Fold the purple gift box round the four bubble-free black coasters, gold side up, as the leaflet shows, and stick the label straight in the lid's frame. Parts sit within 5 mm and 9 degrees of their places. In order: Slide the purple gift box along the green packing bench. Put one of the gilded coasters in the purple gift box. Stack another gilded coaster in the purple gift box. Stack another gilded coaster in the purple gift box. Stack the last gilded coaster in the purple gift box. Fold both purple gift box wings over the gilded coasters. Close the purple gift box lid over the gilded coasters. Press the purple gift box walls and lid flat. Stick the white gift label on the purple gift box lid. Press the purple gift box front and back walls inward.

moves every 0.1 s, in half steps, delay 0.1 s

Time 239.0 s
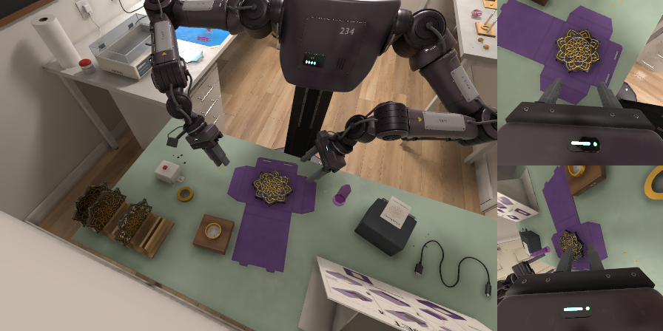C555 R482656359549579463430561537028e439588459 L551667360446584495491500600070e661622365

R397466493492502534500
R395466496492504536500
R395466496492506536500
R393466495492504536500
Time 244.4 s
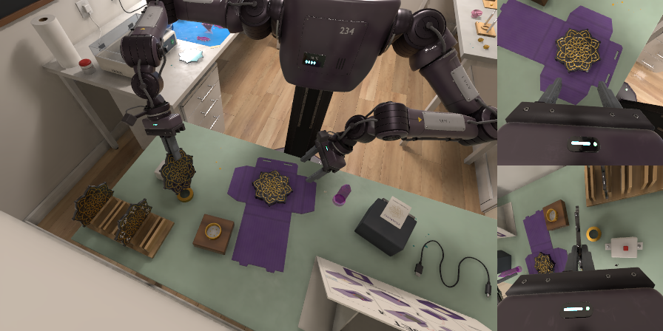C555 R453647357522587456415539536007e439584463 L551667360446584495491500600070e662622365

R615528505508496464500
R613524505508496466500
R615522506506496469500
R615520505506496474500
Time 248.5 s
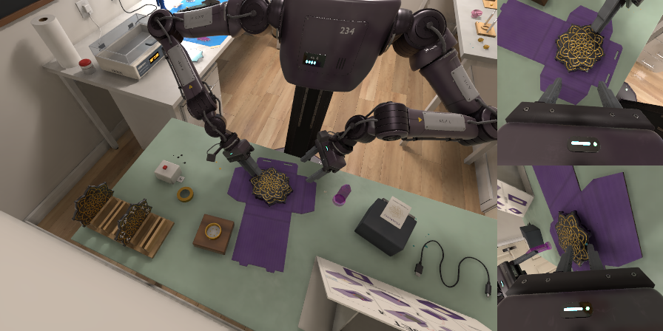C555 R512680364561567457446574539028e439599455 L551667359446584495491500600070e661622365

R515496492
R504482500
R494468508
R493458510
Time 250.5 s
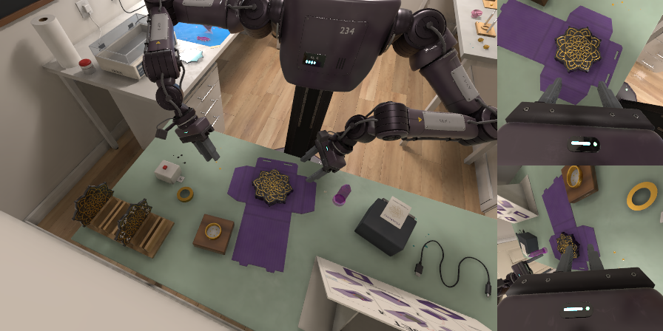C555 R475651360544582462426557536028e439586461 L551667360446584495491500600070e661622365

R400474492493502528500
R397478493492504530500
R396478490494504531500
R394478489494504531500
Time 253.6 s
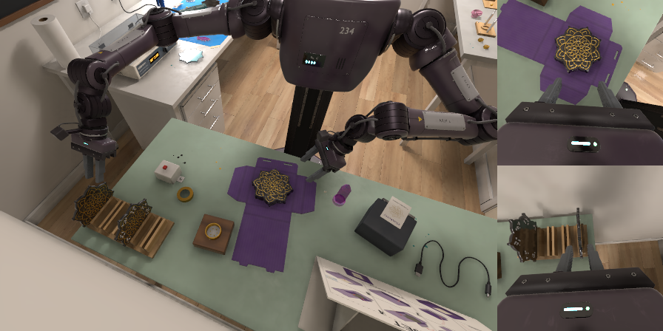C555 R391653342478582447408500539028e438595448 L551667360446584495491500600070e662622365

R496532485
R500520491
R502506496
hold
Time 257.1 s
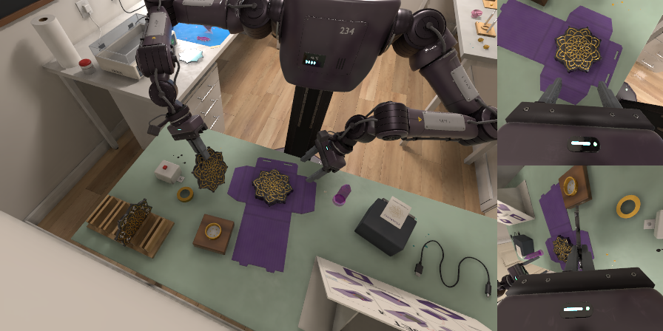C555 R475650360543582463425555536007e439586460 L551667360446584495491500600070e661622365

R609518504505498476500
R606518500504498478500
R600518499503498479500
R589516499502498481500
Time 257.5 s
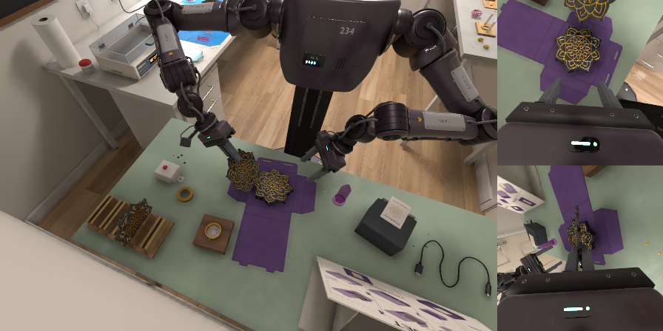C555 R499654361558575468435567537007e438592455 L551667360446584495491500600070e661622365

R574512498503498484500e501530470
R560508500502498487500
R542504500502498492500
R528504502503500495500
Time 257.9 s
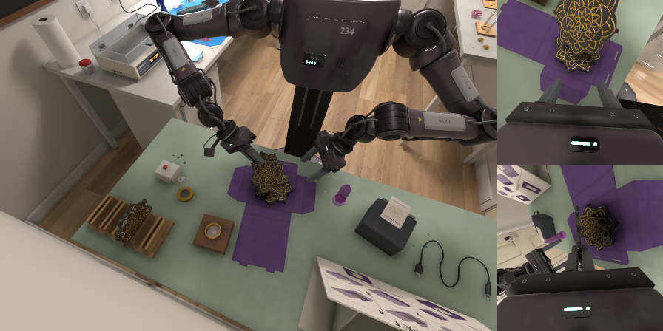C555 R516657360568568470443573538007e439599449 L551667360446584495491500600070e661622365

hold
R505498503
R502498501498500499500
R502498501
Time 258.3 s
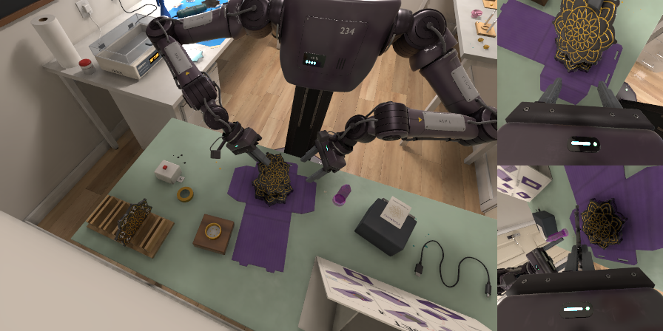C555 R519658360569566471445574539007e439601448 L551667360446584495491500600070e661622365

hold
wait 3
R499500502
hold
hold
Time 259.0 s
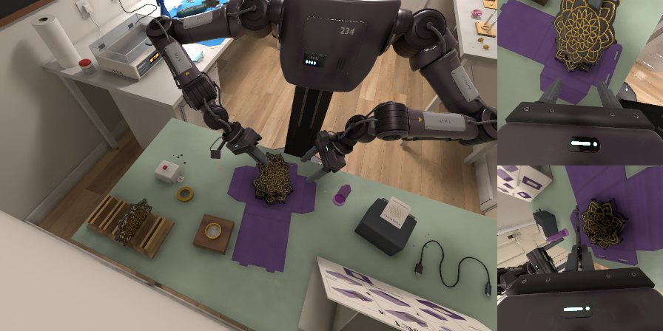C555 R519658360569566471445574539007e439601448 L551667360446584495491500600070e661622365

hold
R500510500
R501522498
R501522498
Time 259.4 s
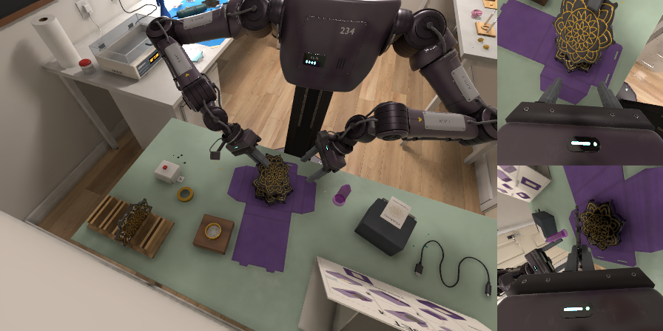C555 R519660360569566471445574539007e439601448 L551667360446584495491500600070e661622365

R500518500500500500521
hold
R501502503
hold
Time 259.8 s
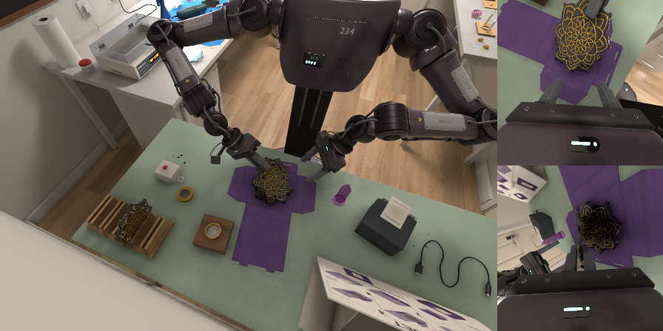C555 R519664360569566471446574539018e439603447 L551667360446584495491500600070e661622365

hold
hold
R501502503
R495516506
R488530512
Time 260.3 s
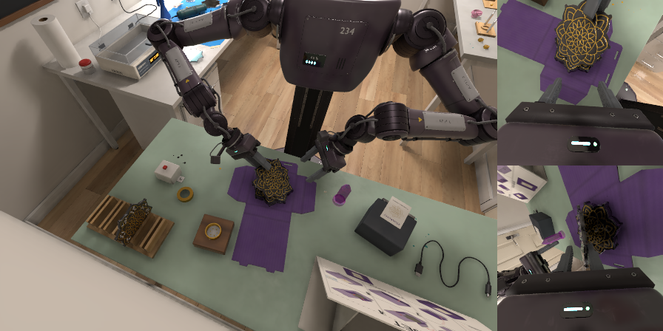C555 R519664360569566471446574539028e439603447 L551667360446584495491500600070e661622365

R484538515
R484542515
R487538514
R485534513496504503500
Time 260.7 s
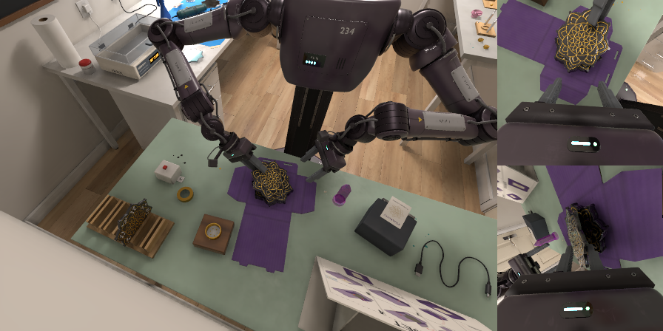C555 R515672362569566471446574539028e439603449 L551667360446584495491500600070e661622365

R482522514492512507500
R480508519489516508500
R482502518489514508500
R488500512490510506500
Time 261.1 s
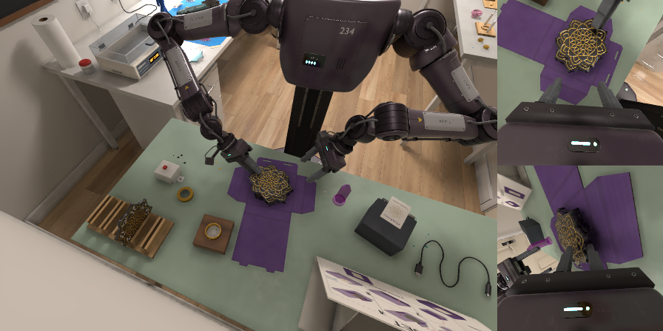C555 R511677365565567463446574539028e439599455 L551667360446584495491500600070e661622365

R502500501496506503500
R513500491
R519498487
R521498488
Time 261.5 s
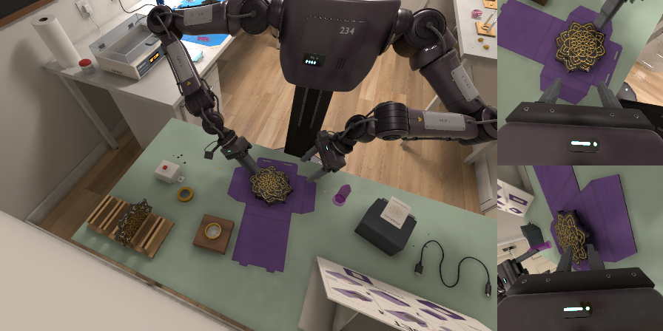C555 R510678365561567457446574539028e439597456 L551667360446584495491500600070e661622365

R520498490
R515496492
R503482499
R492466507
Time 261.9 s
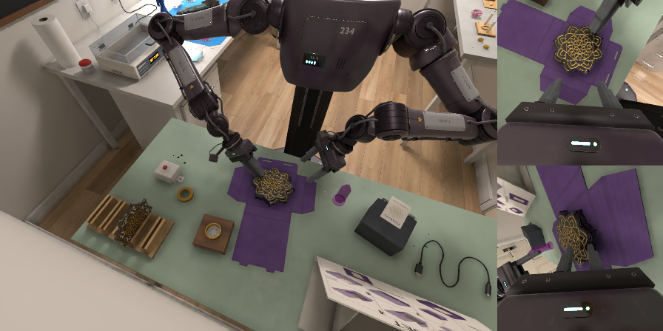C555 R514678363561567458446574539028e439601454 L551667360446584495491500600070e661622365

R493458510
R497458505
R499466502
R501476503
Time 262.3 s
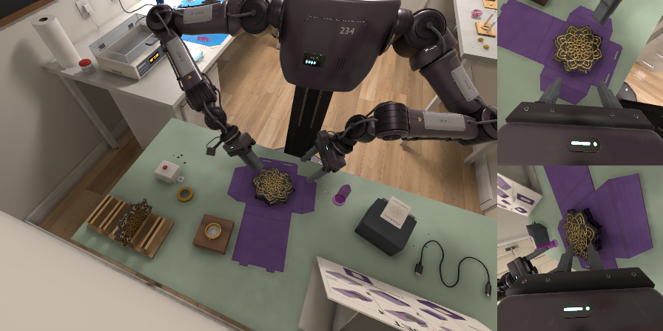C555 R513669364561567457446574539028e439595457 L551667360446584495491500600070e661622365

hold
R502496501
hold
hold
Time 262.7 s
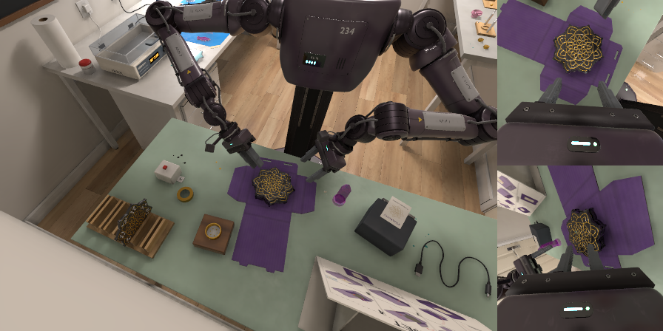C555 R513667364561567458446574539028e439594457 L551667360446584495491500600070e661622365

hold
R502492501 L501494503
R502484501e499486497 L501484503e496486498
R501474503e499472497 L502474501e497474501
R501464503e501466498 L502464501e499464502
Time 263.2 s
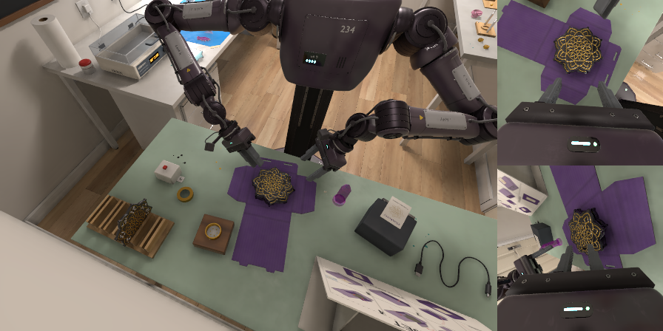C555 R513664364561567457446574539028e439592457 L551665360446584495491500600070e661621365

R503458504e500462500 L504456502e498458499
R504450502e500458500 L504448502e495456496
R502450501e500460500 L502452501e495458496
R501456503e500462500 L501458503e496460498
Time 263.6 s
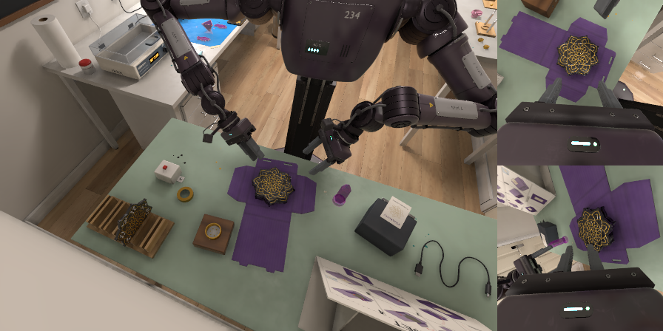C555 R513654364561567457446574539028e439583457 L551655360446584495491500600070e661612364

R501460503e501464498 L501460503e496462498
R502462501e501466498 L501462503e498462499
R502460501e501464498 L502460501e498462499
R502460501e501464498 L502462501e498462499
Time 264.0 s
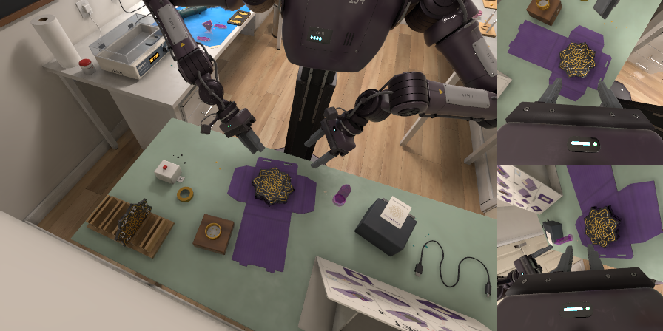C555 R513645364561567458446574539028e439574458 L551646360446584495491500600070e661603364

R502462501e501466498 L502462501e498462499
R502464501e499466497 L502462501e498464499
R502464501e501468498 L504464502e498466499
R502466501e501470498 L503468504e499468502
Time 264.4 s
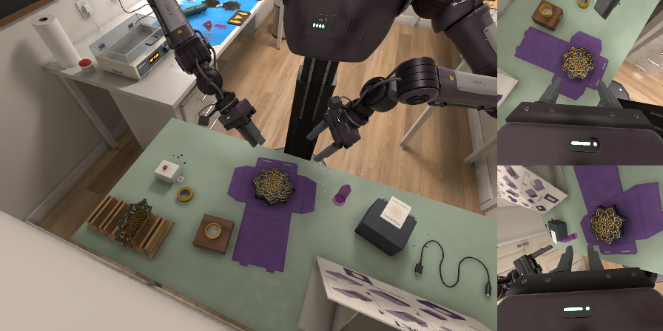C555 R513637364561567457446574539028e439566457 L551638360446584495491500600070e661595364

R503464504e501468498 L501464503e497464501
R501458503e501462498 L502458501e498460499
R501462503e501464498 L502460501e498460499
R502460501e501464498 L502460501e498460499
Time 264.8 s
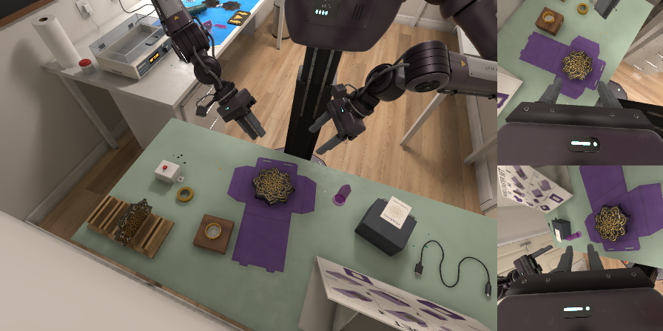C555 R512629364561567457446574539028e439558458 L551629360446584495491500600070e661587364

R504458502e499464497 L502458501e498460499
R504458502e501464498 L504460502e498460499
R502462501e501466498 L503462504e498464499
R502464501e501466498 L501464503e498466499
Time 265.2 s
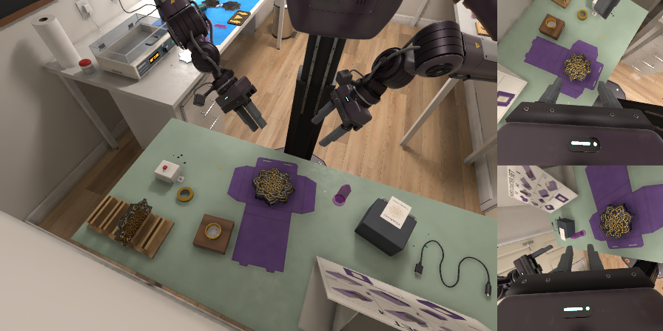C555 R513620364561567458446574539028e439549458 L551621360446584495491500600070e661578364

R501464503e501466498 L501464503e498464499
R501468503e501468498 L504470502e499466502
R504478502e500474496 L504478502e502470505
R504488502 L502488501e500484504
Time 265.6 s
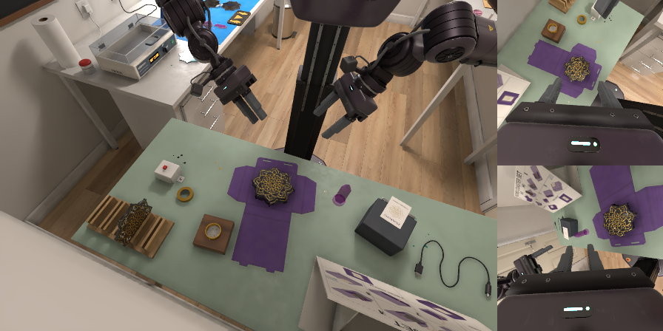C555 R512613364561567457446574539028e439541458 L551614360446584495491500600070e661570364

hold
hold
hold
hold
L503498504
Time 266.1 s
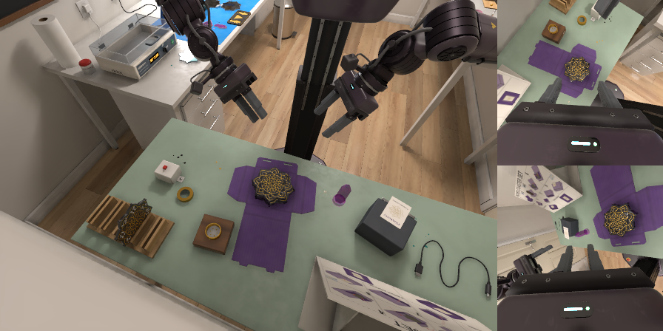C555 R513612364561567458446574539028e439539457 L551613359446584495491500600070e661568365

B500499503
B501496512
B502492524
B502487536
